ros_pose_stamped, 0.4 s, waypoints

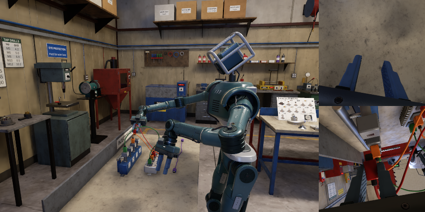R 623 -132 185, 15 86 -49, -99 16 -1, 19. L 426 344 153, 25 28 -93, 75 -66 0, 35. Base. Camera 401 1220 628, 4 -98 -20, -100 -4 0
right_pose: {position: {x: 0.6232, y: -0.1317, z: 0.1853}, orientation: {x: -0.561, y: 0.655, z: 0.325, w: 0.389}}
right_gripper: {position: 0.0188}
left_pose: {position: {x: 0.4263, y: 0.3440, z: 0.1527}, orientation: {x: -0.893, y: -0.407, z: -0.175, w: 0.077}}
left_gripper: {position: 0.0348}
base: {forward: 0.0000, left: 0.0000, turn_left: 0.000}

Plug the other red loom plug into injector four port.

right_pose: {position: {x: 0.6146, y: -0.1350, z: 0.1648}, orientation: {x: -0.561, y: 0.655, z: 0.326, w: 0.387}}
right_gripper: {position: 0.0000}
left_pose: {position: {x: 0.4259, y: 0.3435, z: 0.1521}, orientation: {x: -0.893, y: -0.407, z: -0.175, w: 0.077}}
base: {forward: -0.0001, left: 0.0000, turn_left: 0.000}
